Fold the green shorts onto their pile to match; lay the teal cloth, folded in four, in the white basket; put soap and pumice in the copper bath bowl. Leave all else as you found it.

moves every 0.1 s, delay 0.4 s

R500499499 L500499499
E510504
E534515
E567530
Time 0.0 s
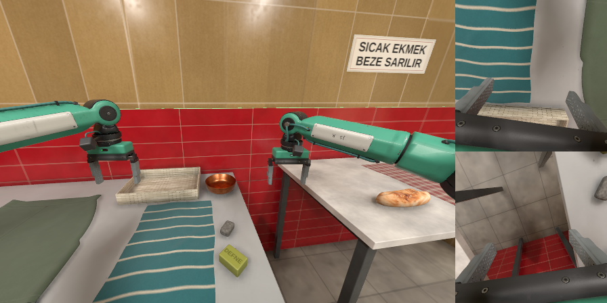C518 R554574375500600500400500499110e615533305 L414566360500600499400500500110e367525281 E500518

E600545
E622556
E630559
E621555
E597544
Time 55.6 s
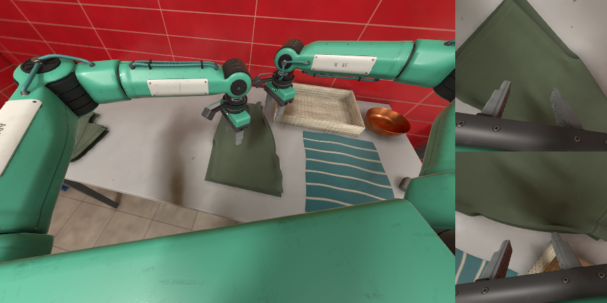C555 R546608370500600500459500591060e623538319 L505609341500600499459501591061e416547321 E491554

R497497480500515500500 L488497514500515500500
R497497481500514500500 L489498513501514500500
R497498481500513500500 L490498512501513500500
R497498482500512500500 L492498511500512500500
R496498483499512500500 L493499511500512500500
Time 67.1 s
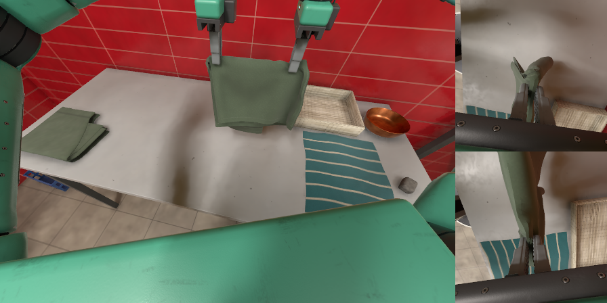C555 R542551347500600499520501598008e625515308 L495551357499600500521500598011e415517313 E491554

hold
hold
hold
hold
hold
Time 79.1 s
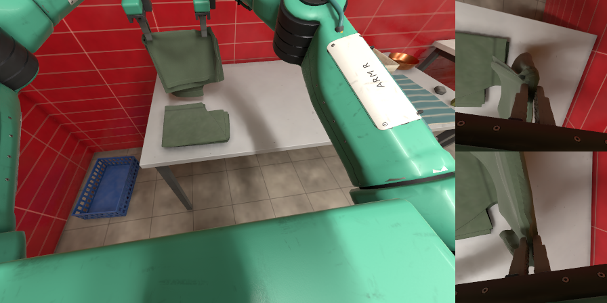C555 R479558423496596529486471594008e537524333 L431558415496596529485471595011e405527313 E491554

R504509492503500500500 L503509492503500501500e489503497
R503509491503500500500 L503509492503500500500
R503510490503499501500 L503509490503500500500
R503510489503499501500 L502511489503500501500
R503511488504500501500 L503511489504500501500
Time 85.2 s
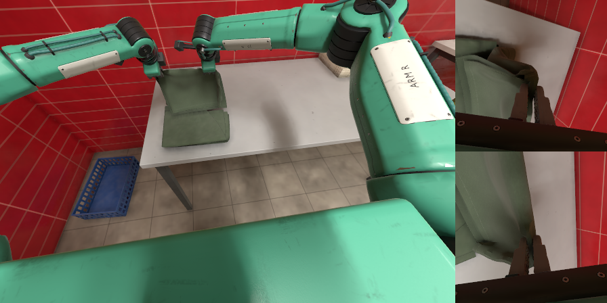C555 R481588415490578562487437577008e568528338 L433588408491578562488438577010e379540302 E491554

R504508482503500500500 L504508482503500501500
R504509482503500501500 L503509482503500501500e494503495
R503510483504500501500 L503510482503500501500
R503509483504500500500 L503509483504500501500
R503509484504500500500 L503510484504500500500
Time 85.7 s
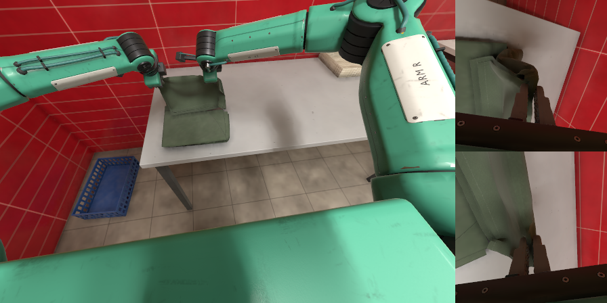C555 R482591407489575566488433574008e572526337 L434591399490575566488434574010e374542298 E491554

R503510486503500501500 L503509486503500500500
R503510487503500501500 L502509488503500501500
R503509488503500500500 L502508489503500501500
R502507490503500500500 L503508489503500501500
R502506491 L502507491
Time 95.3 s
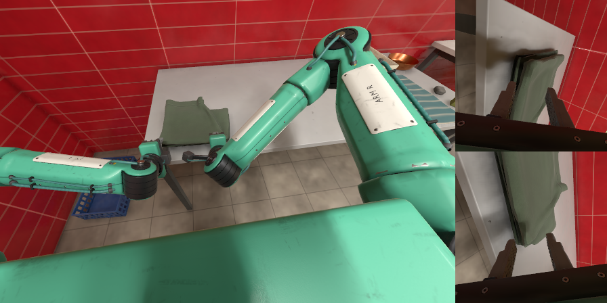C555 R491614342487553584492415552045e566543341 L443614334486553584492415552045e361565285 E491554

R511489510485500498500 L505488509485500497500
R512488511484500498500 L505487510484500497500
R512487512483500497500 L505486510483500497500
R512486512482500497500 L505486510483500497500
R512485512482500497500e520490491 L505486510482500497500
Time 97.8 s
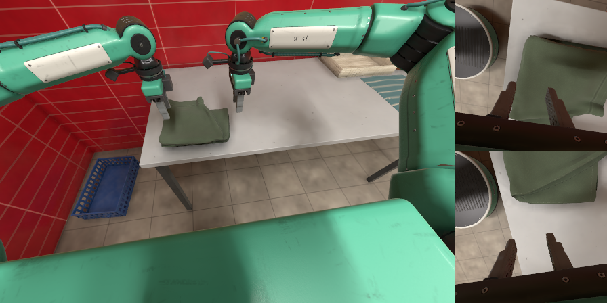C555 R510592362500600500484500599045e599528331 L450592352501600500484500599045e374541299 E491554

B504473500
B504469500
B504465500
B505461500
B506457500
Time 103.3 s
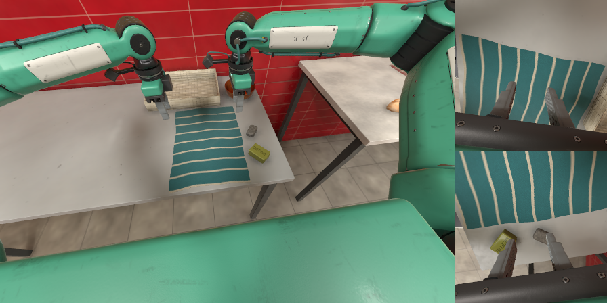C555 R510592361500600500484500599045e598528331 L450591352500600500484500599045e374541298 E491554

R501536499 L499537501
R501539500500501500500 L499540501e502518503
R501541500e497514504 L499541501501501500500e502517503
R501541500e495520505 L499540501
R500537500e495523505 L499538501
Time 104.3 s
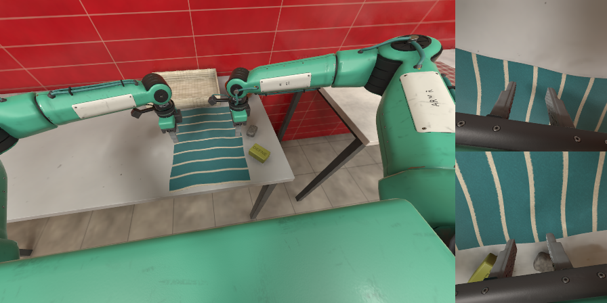C555 R511626362500600500485500599045e596544335 L449626354500600500485500599045e374557300 E491554

hold
R500499499
L500499499
R500501499 L500500499
R500502499 L500501499
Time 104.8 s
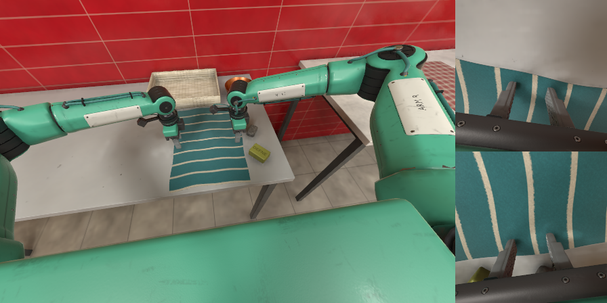C555 R511635363500600500485500599045e595549336 L449635354500600500485500599045e375562300 E491554

R501502499 L500502499
R501502500 L500503499
R500502500 L500503499
R500502499 L500502499
R500502499 L500502499
R501503499 L500503499
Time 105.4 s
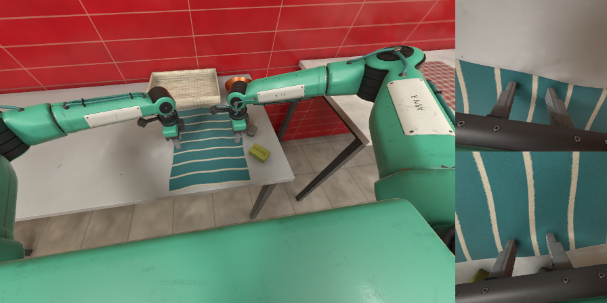C555 R511636363500600500485500599045e595549336 L449636354501600500485500599045e375562300 E491554

hold
hold
hold
L500502499
R500502499
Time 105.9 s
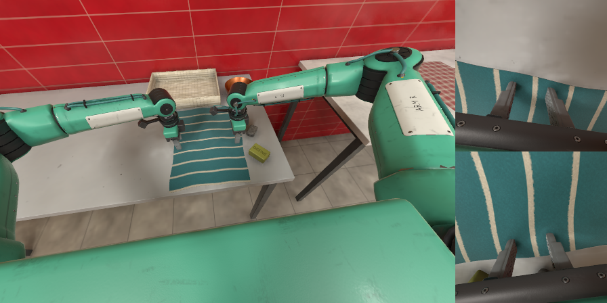C555 R511637363500600500485500599045e595550336 L449637354501600500485500599045e375563301 E491554

hold
hold
R501502499500501500490 L500502499500500500490
R501502499500501500490 L500502499500500500490
R501502499500500500490 L500502499500500500490
R500502499500500500493
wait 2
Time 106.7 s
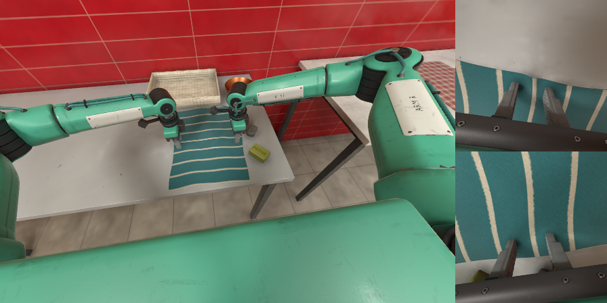C555 R511637363501600500486500599036e595550337 L449637354500600500485500599035e375563301 E491554

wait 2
R501502499500500501490 L500502499500500500490
R501502499500500501490 L500502499500500500490
R501503499500500500495 L500502499500500500490
L500502499500500500497
R501502499
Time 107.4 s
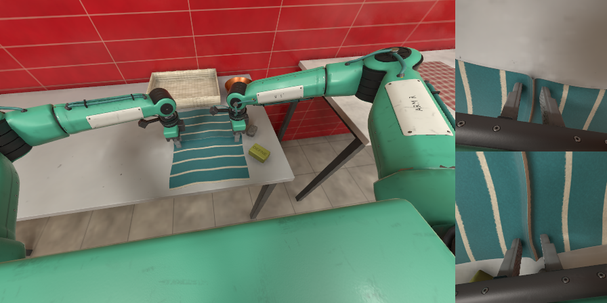C555 R511637363501600500486500599020e595550337 L449637354500600500485500599028e375563301 E491554

hold
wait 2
R500502499500500500493 L500503499500500500493
R500502499500500500493 L500502499500500500493
hold
R501503500500500500495 L500502500500500500495
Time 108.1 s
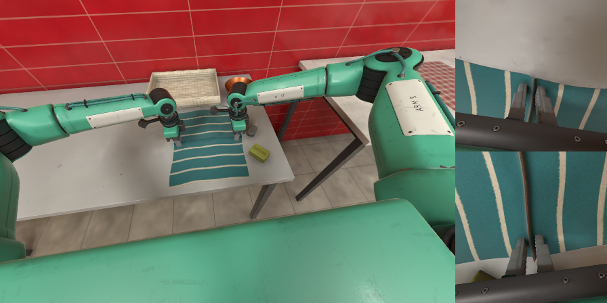C555 R511637363500600500486500599014e595550336 L449637354500600500485500599015e375563301 E491554

hold
R501502499
L500503499
hold
R501503499 L500502499
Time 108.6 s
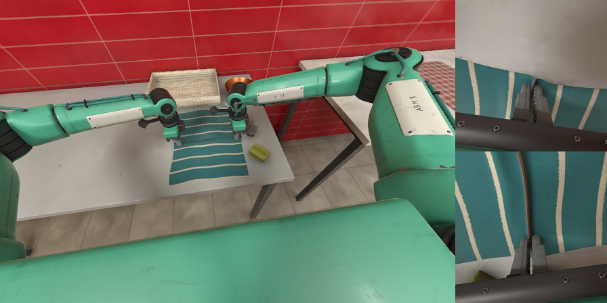C555 R511637363500600500486500599003e595550337 L449637354500600500485500599003e375563301 E491554

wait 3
R501496499 L500496499
R501490499 L500489499
R500484499 L500484499
R500482499 L500482498
R500482499 L500481499
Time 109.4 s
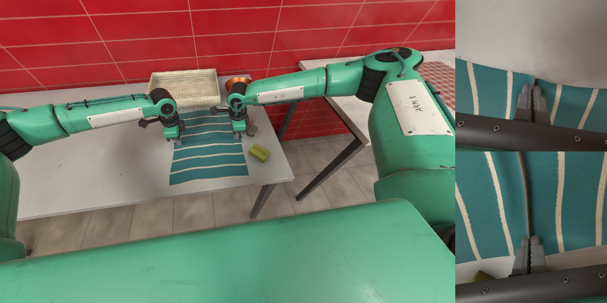C555 R511637363500600500486500599003e595550337 L449637354500600500485500599002e375563301 E491554

R500482499 L500481500
R499481500 L499482500
R499481500 L499481499
R500480499 L499479499e500488501
R500479500e499489499 L499479499
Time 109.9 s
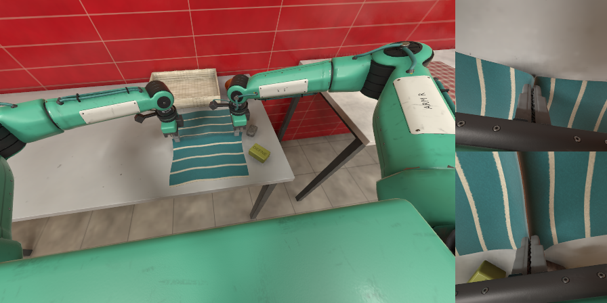C555 R511629363500600500486500599003e596546336 L449629354500600500485500599002e374560300 E491554

R500478500 L500478499
R499477501501499500500 L499477500
R498476502 L498475501501500500500
R498473503502500501500 L498473503502500500500
R497471505 L497471505502500501500
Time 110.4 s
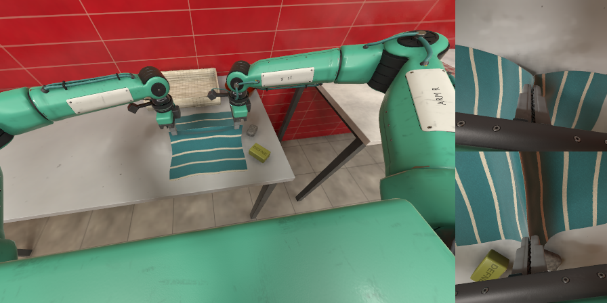C555 R511619363500600500486500599003e597541334 L448619354500600500485500599002e374554300 E491554

R496470506502500500500 L496470506502500501500
R495469508502499500500 L496470507502500501500
R494471510503499500500 L494470509503500500500
R494473511 L494473510
R493475512502500500500e490488500 L493476511502500501500
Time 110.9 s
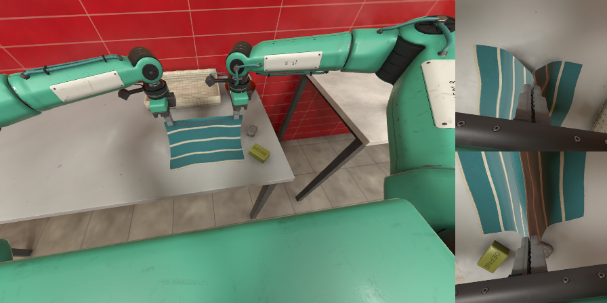C555 R510606365499600502485498599003e597535333 L447606356500600502485498599002e373549299 E491554

R494480513503500501500 L493481512502499501500
R493485513503500501500 L493484512503499501500e503491501
R493490514503500500500 L493488513504500501500e503492501
R492492515504500500500 L492492514504500501500
R491493516504500501500 L491493516504500500500
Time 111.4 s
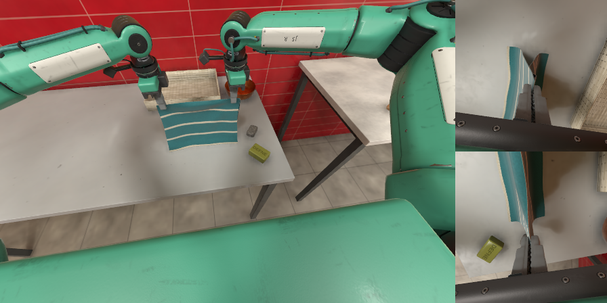C555 R506591371499600506484494599003e594528333 L444592361499600506485494599002e374543299 E491554

R491493517504500501500 L491493517504500500500
R491494518504500501500 L491494517504500501500
R491494519504499500500 L491495518504500501500
R491495519503499500500 L491495518503500501500
R491496519503500501500 L490496518503499501500
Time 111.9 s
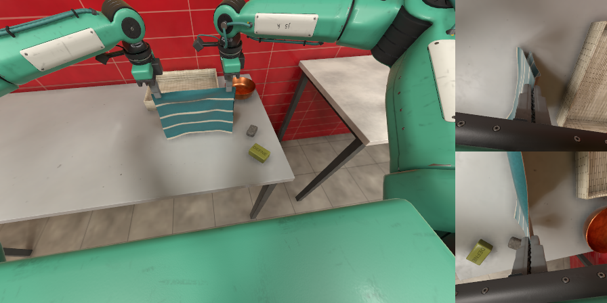C555 R502586379498599511484488598003e588526334 L440586369498599511485488598002e374539299 E491554

R491497519504500501500 L490496518503499501500
R491496518 L491496518503500500500
R491496518503500500500 L491497518503500500500e506500505
R491497518503500500500 L491497517503500501500e507497505
R492498518503500501500 L491497517503500501500
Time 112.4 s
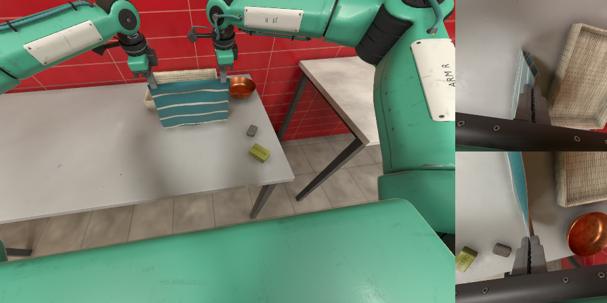C555 R497583390497599517484483597003e581527336 L435584379497599517484483597002e376539300 E491554

R492498517503500501500 L492498517503500501500
R493498517503500500500 L492499516503500501500
R493499515503500500500 L492498515
R496499509 L495498509502500500500
hold
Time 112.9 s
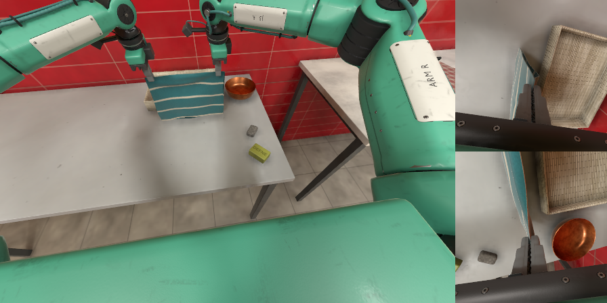C555 R492582400496598521484478596003e573528337 L430582390496598521484478596002e379538302 E491554

hold
hold
R501499499
hold
hold
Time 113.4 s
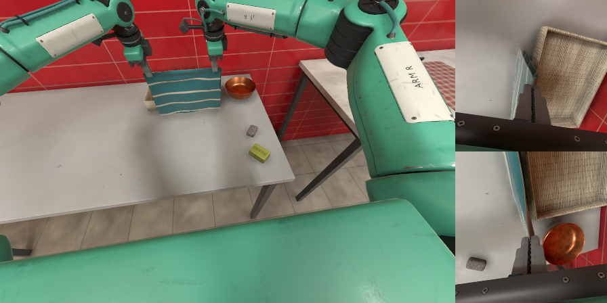C555 R489582406496597524484475596003e568529338 L427582396496597525485475596002e381539303 E491554

hold
hold
R501504496501500500500 L501503496501500500500
R502509493502500500500 L502508493502499501500
R502511491503500501500 L502511491503499501500
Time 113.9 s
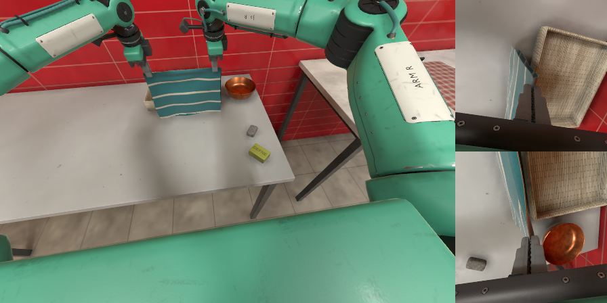C555 R489582406496597525484475595003e568529338 L427582396496597525485475596002e381539303 E491554

R502510490503500501500 L502510491
R502509489 L503509489502500500500
R503508488502500500500e506498499 L503508488503500500500
R503507487503500501500e508498499 L502507487503500501500
R503506485504500501500 L503506486503500501500
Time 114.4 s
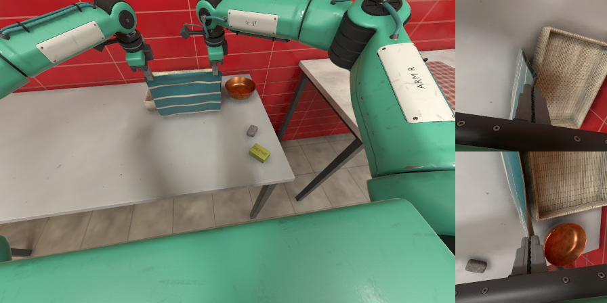C555 R489586404495596527484473595003e570530338 L427585394495596527484472595002e378541302 E491554

R504507483503500501500 L503506484503500501500
R503506482503500500500 L503506483503500500500
R503506481503500500500 L503506481504500500500e490502491
R503506480503500501500 L504506480504500500500e491500491
R504507480504500501500 L504507480504500501500
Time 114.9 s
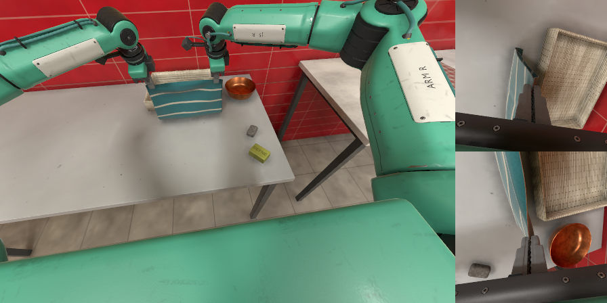C555 R490590398494595532485467593003e576529337 L428590388494595532484468593002e373543298 E491554

R505508480504500501500 L505508480503500501500
R504510480504500501500 L504509480503500501500
R504511481503500500500 L504511481504500501500
R504512481503500500500 L503513481504500501500
R503513481504500501500 L503514481504500500500
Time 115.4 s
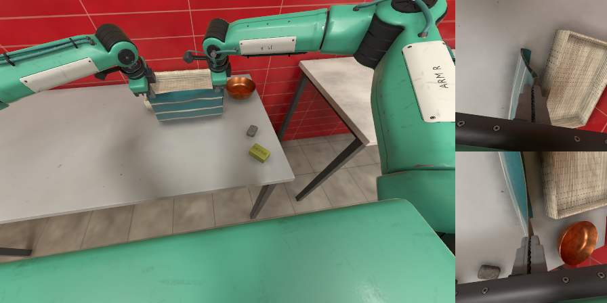C555 R491594389494592538485461591003e582528336 L430594378494592538484461591002e367544292 E491554

R503515480505500501500 L504514481504500500500
R504515480504500501500 L504515481504500501500
R504516481504500501500e502504501 L504516481504500501500
R504517482504500501500 L504516482504500501500
R503517482504500500500 L504516482505501501500
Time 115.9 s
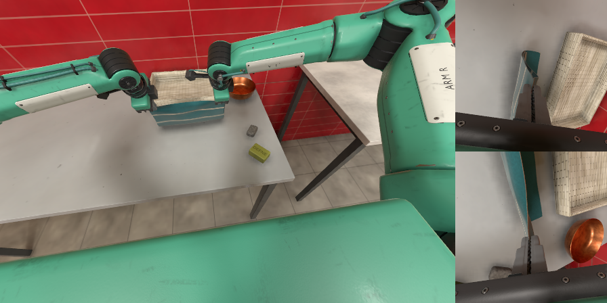C555 R493601379493589544485455588003e586529335 L431601368493589545485455588002e362547287 E491554

R504517482504500500500 L503517482505501501500
R503516483505500501500 L503517482504500501500
R503516483505500501500 L503516483504500501500
R504516483504500501500 L504516484504500501500
R504515484504500500500 L503515485504500501500e499507498
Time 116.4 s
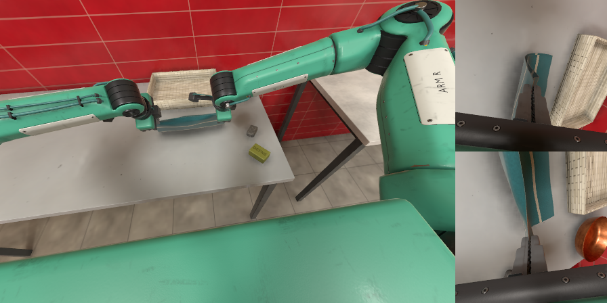C555 R495610369491585551486448584003e587532336 L433610359492585552486448584002e359553283 E491554

R503515485503500500500 L503514485503500501500
R503514485503500501500 L503514485503500500500
R503513485503500501500e495509502 L503514485504500500500
R503512486504500500500 L503512486504500501500
R503511487504500500500 L503511487503500501500
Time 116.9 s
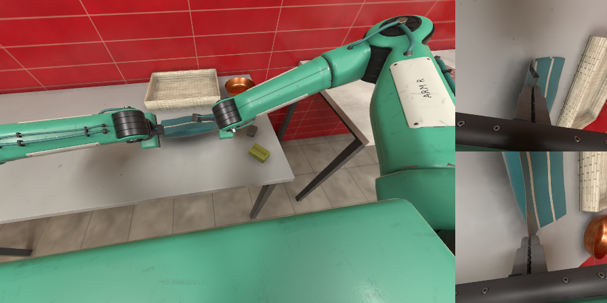C555 R496619361490581558487441580003e587537337 L434619350490581558487441580002e357558281 E491554

R503511487503500501500 L503510487503500501500
R503510488503500501500 L502510488503500501500
R502509488503500501500 L503510488503500501500
R502509488504500500500 L502509489504500501500
R502509489504500500500 L502508489504500500500
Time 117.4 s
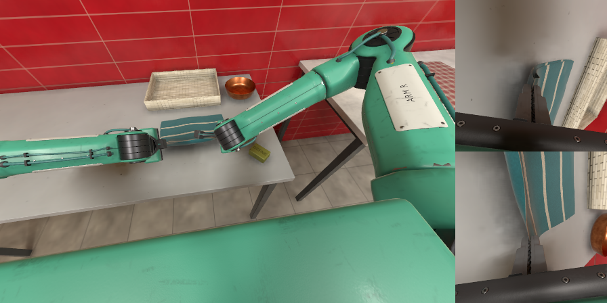C555 R497626354490577563487436576003e584542339 L436626343490577563487437576002e356563279 E491554

R503508490503500500500 L502508489503500500500
R502508490502500501500 L502508490503500501500
R502505493502500501500 L502504494
L502501497
hold
